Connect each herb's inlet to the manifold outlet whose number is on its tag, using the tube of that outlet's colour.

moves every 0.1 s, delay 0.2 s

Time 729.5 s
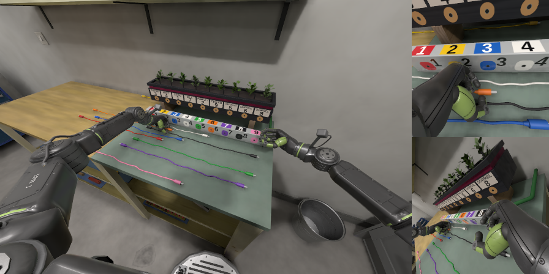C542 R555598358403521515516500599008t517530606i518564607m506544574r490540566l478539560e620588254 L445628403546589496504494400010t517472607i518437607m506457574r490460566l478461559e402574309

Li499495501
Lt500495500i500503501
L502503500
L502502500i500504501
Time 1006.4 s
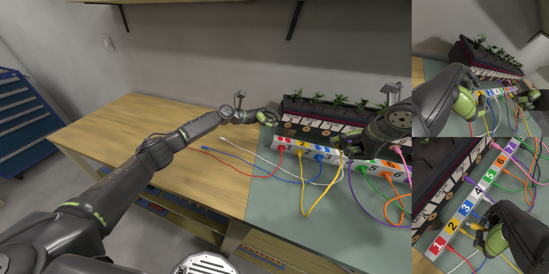C542 R615588335461578550585551487002t518535606i518558607m506545563r490543556l478541551e630560243 L572584361582521446445500416009t518470606i518436608m506457574r490460566l479461559e460581318

R549502493498513503500
R550504494498512503500
R547508497499509502500
R542513500t500506498i501494497
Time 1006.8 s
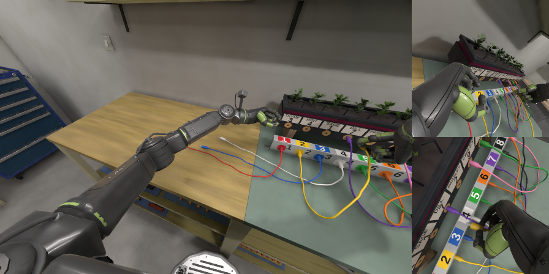C542 R638589333467577554577555469002t518535606i518558607m506545563r490543556l478541551e631559241 L572584361582521447445500416009t518470606i518436608m506457574r490460566l479461559e460580319

R531517502t500507497i502493496
R518519504t500508496i502492495
R507514504t501509496i502491495
Rt501508496i501492495
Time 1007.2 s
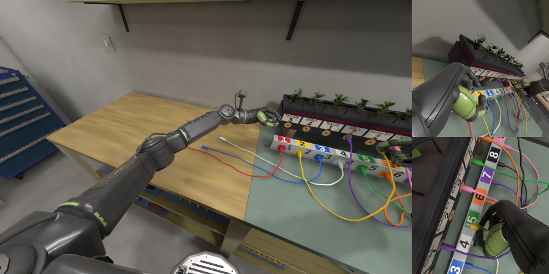C542 R654596333468577555574556464002t517535606i519558608m506545563r490543556l478541551e630561243 L572584361582521447445500416009t518470606i518436608m506457574r490460566l479461559e460580318

R499499499t500505498i500495497
hold
hold
Ri501494497 L499499499
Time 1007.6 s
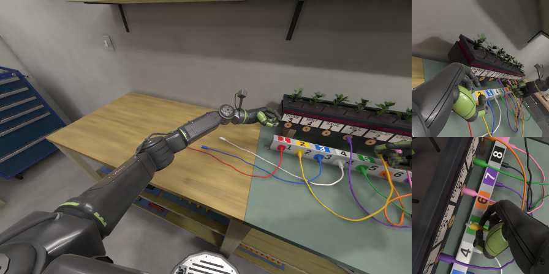C542 R656599334468577555575556464002t517535606i518558607m506545563r490543556l478541551e630561244 L572584361582521447445500416009t518470606i518436608m506457574r490460566l479461559e460580318

R498498500
R497498500 L498499500
R497497500 L497499501
hold
